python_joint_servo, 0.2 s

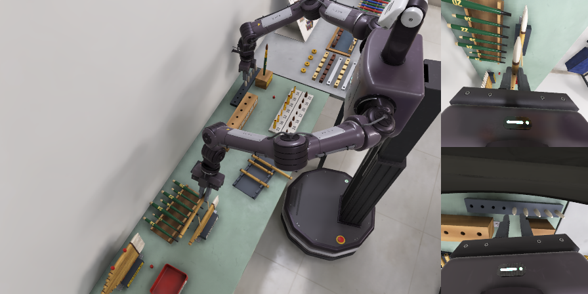R joints 86 32 -117 57 -63 12 123, 592 -301 869, 0 0 -100, -6 -100 0, 22. L joints 105 41 -131 73 -71 -5 19, 581 440 972, 10 42 -90, -98 22 0, 12. Torso joints 801. Base. Camera 331 986 2220, 17 -52 -84, -96 -27 -3
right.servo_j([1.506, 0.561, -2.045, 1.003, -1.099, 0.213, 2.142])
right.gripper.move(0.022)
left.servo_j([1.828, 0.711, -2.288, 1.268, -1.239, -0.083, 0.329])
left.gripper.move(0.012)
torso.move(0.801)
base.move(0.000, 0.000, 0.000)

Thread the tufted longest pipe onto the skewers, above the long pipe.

right.servo_j([1.506, 0.562, -2.044, 1.004, -1.099, 0.212, 2.142])
left.servo_j([1.841, 0.741, -2.288, 1.313, -1.244, -0.103, 0.340])
left.gripper.move(0.000)
